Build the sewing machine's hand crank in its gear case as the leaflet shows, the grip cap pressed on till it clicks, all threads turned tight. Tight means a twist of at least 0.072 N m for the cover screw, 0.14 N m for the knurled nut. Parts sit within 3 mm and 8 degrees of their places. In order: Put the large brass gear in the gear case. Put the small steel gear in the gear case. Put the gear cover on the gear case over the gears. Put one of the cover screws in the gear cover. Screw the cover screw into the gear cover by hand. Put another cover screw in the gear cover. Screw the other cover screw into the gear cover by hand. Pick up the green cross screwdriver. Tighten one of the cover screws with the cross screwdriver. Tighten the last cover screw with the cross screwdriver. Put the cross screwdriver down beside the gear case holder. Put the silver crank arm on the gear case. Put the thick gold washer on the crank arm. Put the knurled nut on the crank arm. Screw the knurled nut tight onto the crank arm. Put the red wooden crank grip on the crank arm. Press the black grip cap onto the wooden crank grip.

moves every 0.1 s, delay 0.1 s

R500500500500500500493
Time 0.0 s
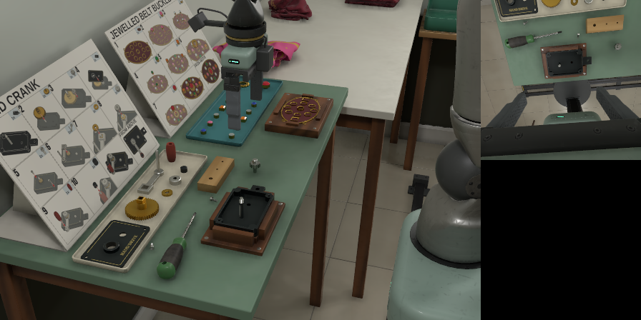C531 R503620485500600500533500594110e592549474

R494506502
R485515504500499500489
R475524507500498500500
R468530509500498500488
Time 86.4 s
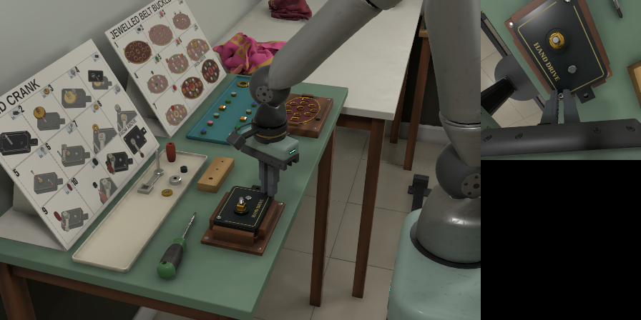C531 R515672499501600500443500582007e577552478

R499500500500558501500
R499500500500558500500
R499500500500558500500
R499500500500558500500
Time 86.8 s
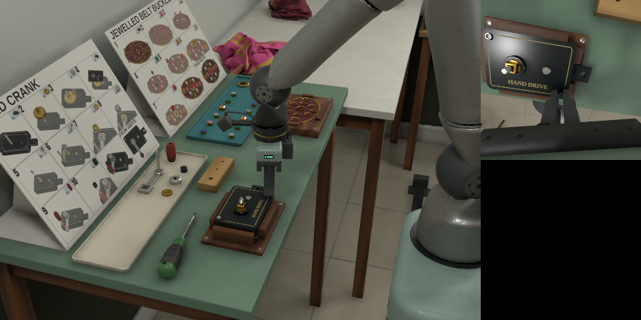C531 R515672499501600500529500596007e576552476

R499500501500558500500
R499500501501558500500
R499500501501558500500
R499500501501558500500
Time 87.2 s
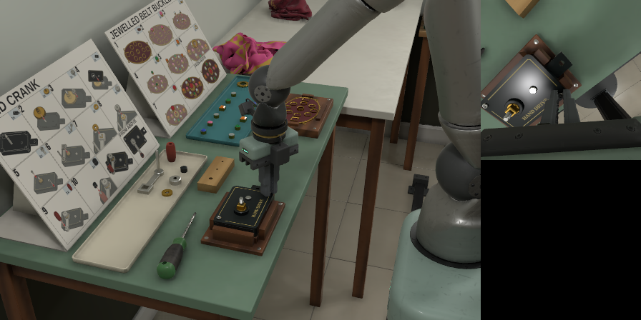C531 R514672499501600500593499537007e575552474

R500501501501558501500
R500501501501558501500
R500501501500558500500e497501491
R500501501500558500500
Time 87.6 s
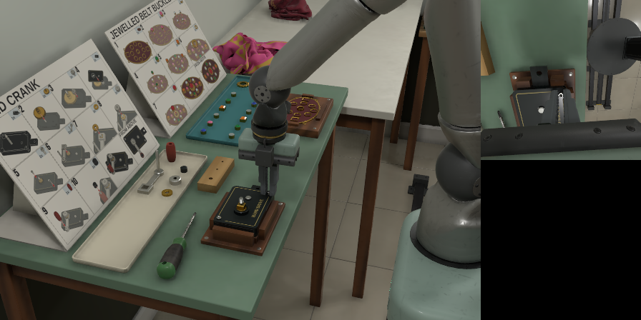C531 R514672499500600500587500450007e575552471

R500501501501558500500
R500501501500554500510
R501501500500533500508
hold
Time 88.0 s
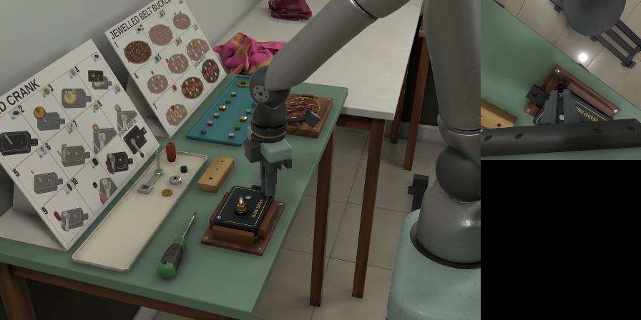C531 R514672499500600499523499403017e574553469

R500500500
R500500501500496500500
R500500500500475500500
R500500500500453500500
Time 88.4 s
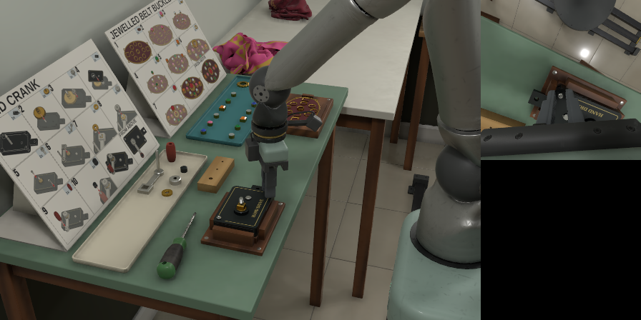C531 R514673499500600500527500404015e574552469

R500500500500444500500
R500500500500442500500
R500500500500442500500
R500500500500442500500
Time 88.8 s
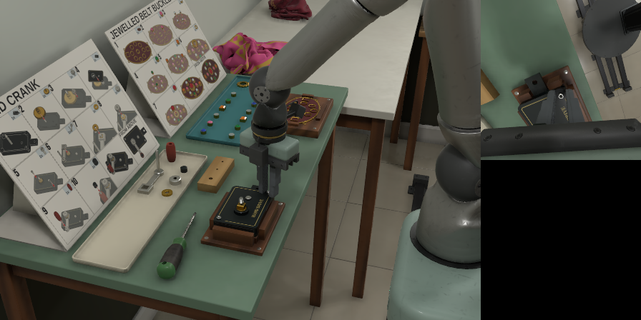C531 R514673499500600500591500458015e575552472

R500500500500442500500
R500500500500442500500
R500500500500443500500
R500500500500443500500
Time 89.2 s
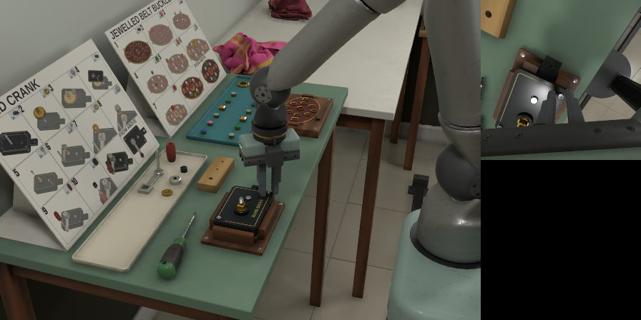C531 R514673499500600500589500545015e576552475

R500500500500442499500
R500500500500442499500
R500500500500442500500
R500499500499442500500
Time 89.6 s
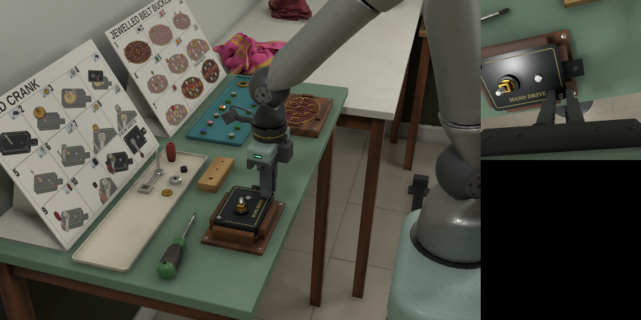C531 R514673499500600500521500598015e576552477

R500500500500442500500
R500500500500443500500
R500500500500442500500
R500500500500442500500
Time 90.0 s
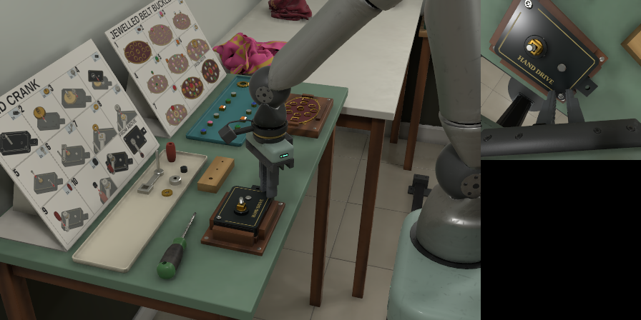C531 R514672499500600500436500577015e577552479

R500500500500443500500
R500500500500442500500
R500500500500442500500
R500500500500443500500
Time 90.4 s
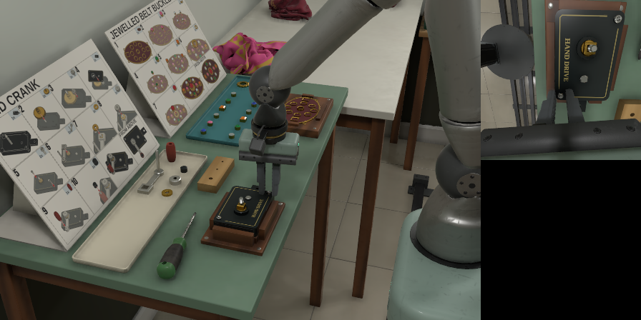C531 R514672499500600500400500498015e578552481

R500500500500442500500
R500500500500446500485
R500500500500467500500e499500499
hold
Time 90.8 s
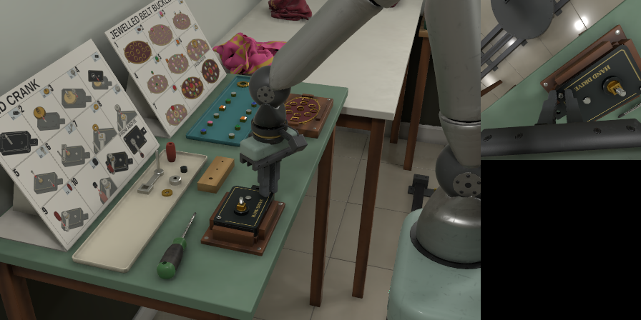C531 R514672499500600500433500426008e578552482

R500500500500499500500
R500500500500504500500
R500500500500525500500
R500501500500547500500
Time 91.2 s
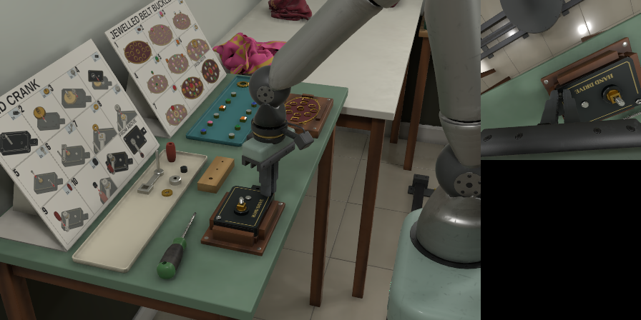C531 R514672499500600500430500429007e578552481

R500501500500556500500
R500501500500558500500
R500501500500558500500
R500501500500558500500
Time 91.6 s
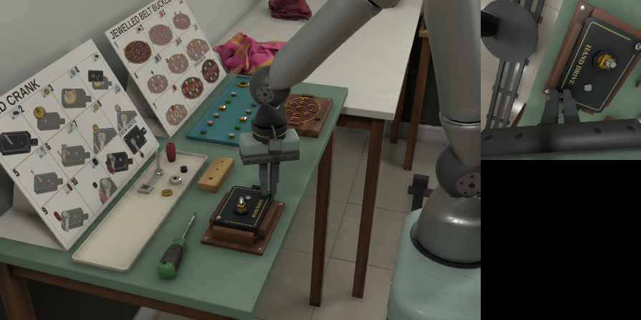C531 R514672499500600500400500507007e577552480

R500501500500558500500
R500501500500558500500
R499501500500558500500
R499501500500558500500
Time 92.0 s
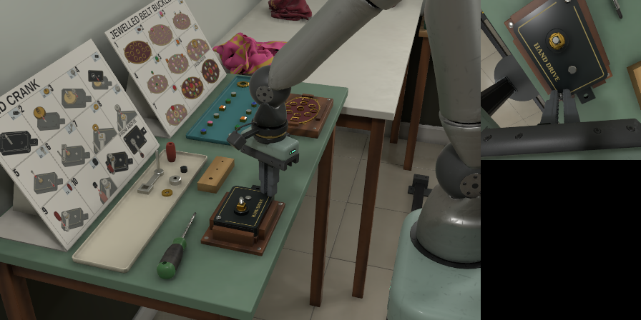C531 R514672499500600500443500582007e577552478

R499501500500558500500
R499501500500558500500
R499501500500558500500
R499501500500557500500
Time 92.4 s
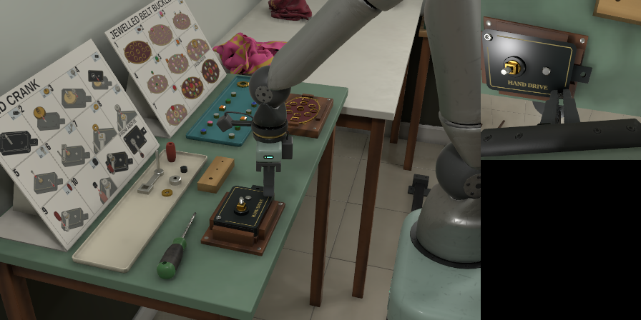C531 R514672499500600500529500596007e576552477

R499501500500557500500
R499501500501558500500
R499501500501558500500e497501491
R500501500500558500500
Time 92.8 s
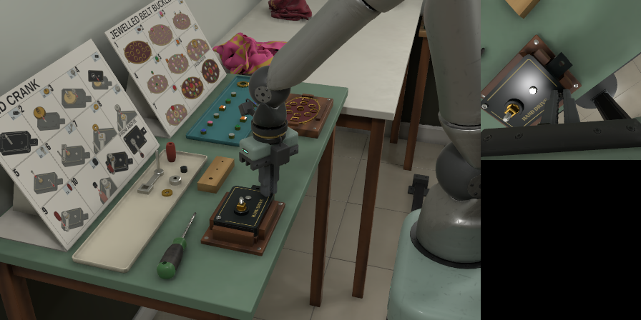C531 R514672499501600500593499537007e575552474

R500501500500558500500
R500501500500558500500
R500501500500558500500
R500501500501558500500
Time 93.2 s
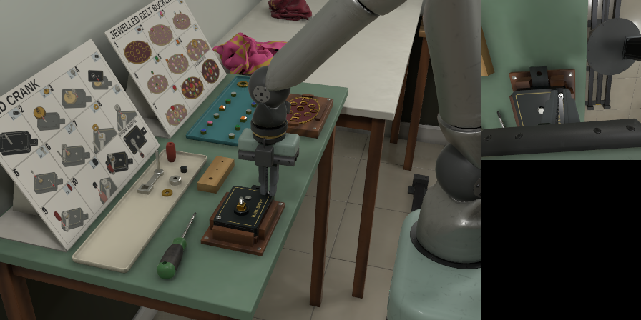C531 R514672499500600500587499450007e574552471

R500501500501558500500
R500501500500554500510
R500501500500533500508
hold
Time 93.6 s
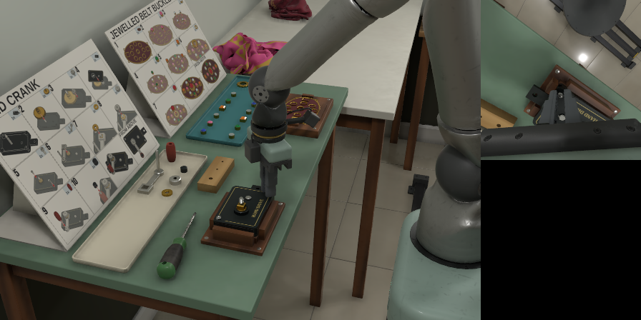C531 R514673499501600500523500403017e573553469

hold
R500500500500500500500
hold
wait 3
R500500500500475500500
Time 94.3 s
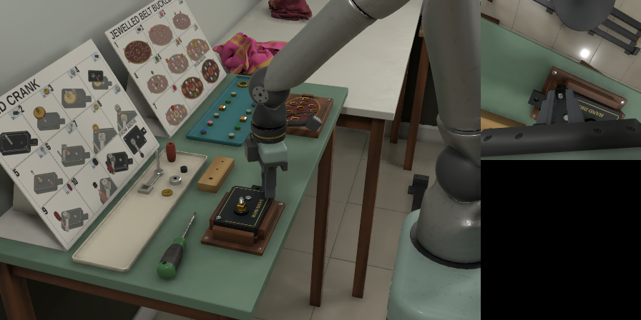C531 R514673499501600500519500402015e573553469

R500500500500450500500
R500500501500443500500
R500500500500442500500
R500500500499442500500
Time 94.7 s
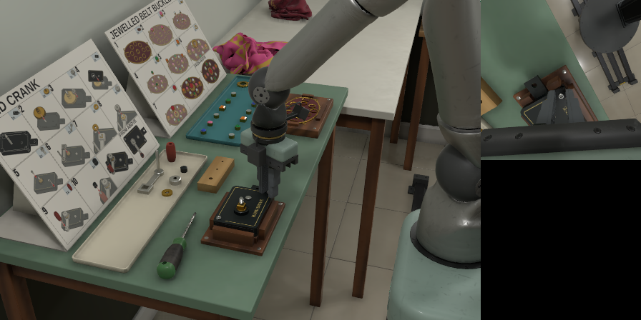C531 R514673499500600500585500448015e574552472

R500500500499442500500
R500500500500442500500
R500500500500442500500
R500500500500443500500
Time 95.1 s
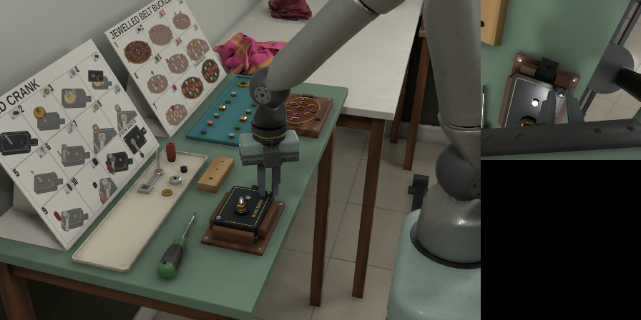C531 R514673499500600500594500535015e575552475

R500500500500443500500
R500500500500442500500
R500500500500442500500
R500500500500442500500
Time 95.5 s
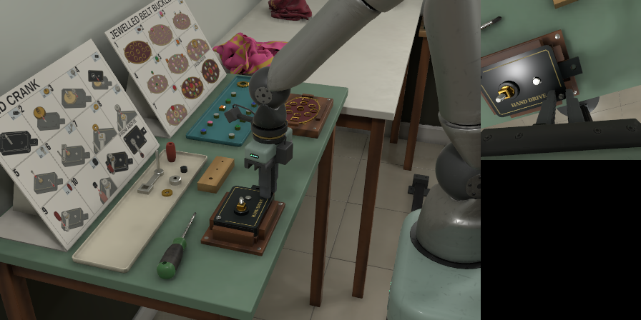C531 R514673499500600500532500595015e576552477

R500500500500442500500
R500500500500442499500
R500500500500442499500
R500500500500443500500
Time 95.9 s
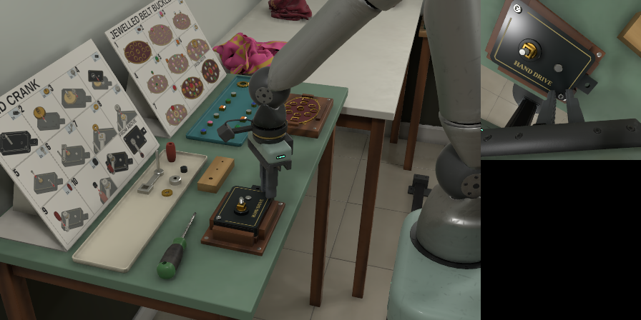C531 R514673499501600500445500584015e577552479

R500500500499442500500
R500500500500442500500
R500500500500442500500e501500500
R501500500500442500500
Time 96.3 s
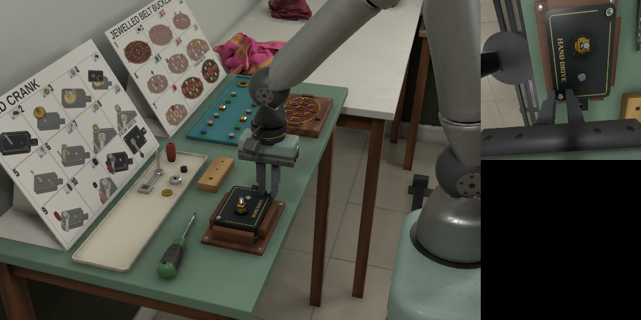C531 R514673499500600500400500510015e577552480

R500500500500442500500
R500500501500442500500
R500500500500446500485
R500500500500467500500
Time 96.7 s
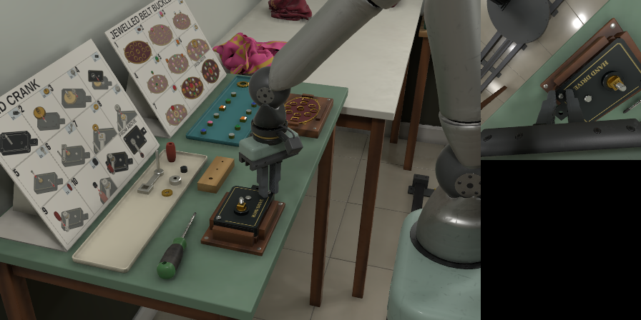C531 R514673499500600500429501430010e578552481

hold
R500500500499499500500
R500500500500504500500
R500500500500525500500
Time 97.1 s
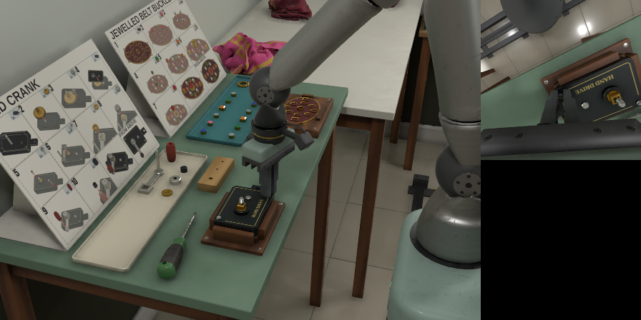C531 R514673499500600500434500425008e578552482

R500500500500547500500
R500500500500556500500
R500500500500558500500
R500500500500558500500
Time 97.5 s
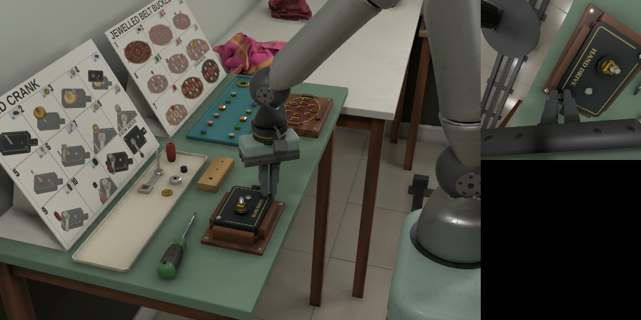C531 R514673499500600500400500496008e577552480

R500500500500558500500
R500500500500557500500
R500500500500558500500
R500500500500558500500
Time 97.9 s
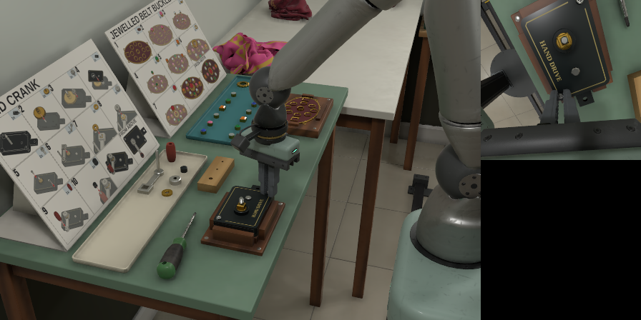C531 R514673499500600500434500575008e577552479

R500500500500558500500
R500500500500558500500
R499500500500558500500
R499500500500558499500
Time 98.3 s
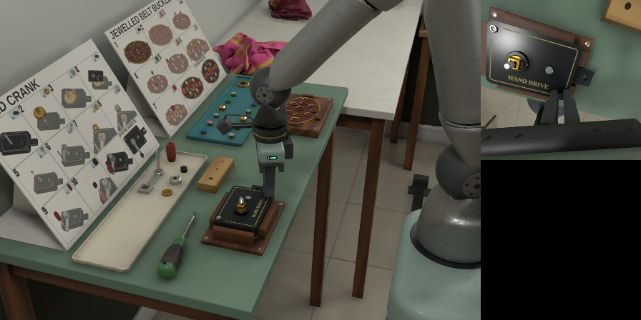C531 R514673499500600500518500598008e576552477

R499500500500557500500e496500492
R500500500501558500500
R500500500501558500500
R500500500500557500500
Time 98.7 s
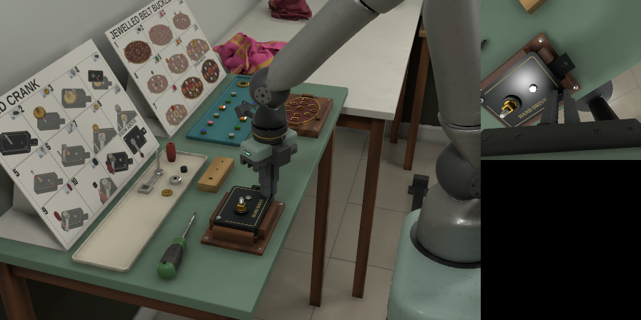C531 R514673499500600500588499547008e575552474

R500500500500558500500
R500500500500558500500
R500500500500558500500
R500500500500558500500
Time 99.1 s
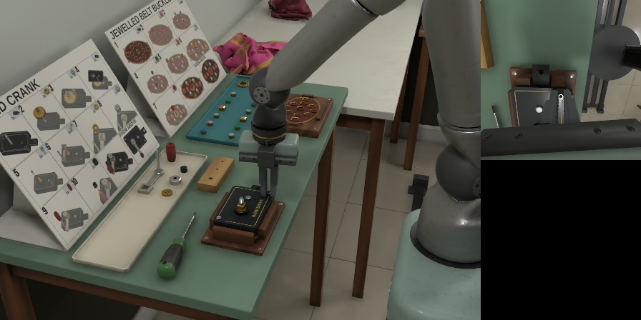C531 R514673499500600500592499460008e574552472

R500500500501558500500
R500500500501558500500
R500500500500554500510
R500500500500533500508
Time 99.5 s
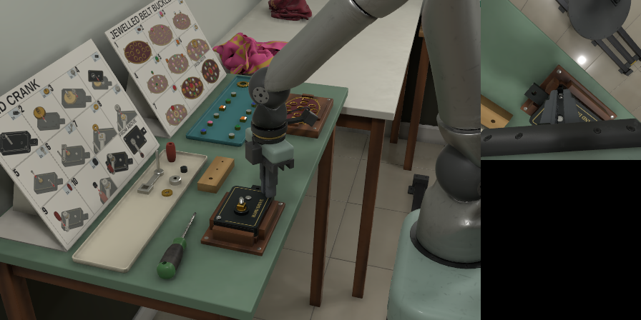C531 R514673499500600500528500404018e573553469

hold
hold
R500501500500496500500
R500501500500475500500
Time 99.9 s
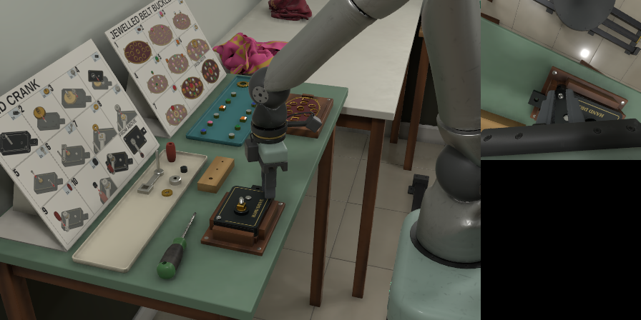C531 R514673499500600500521500402016e573553469

R500500500500453500500
R500500500500444500500
R500500500500442500500
R500500500500442500500
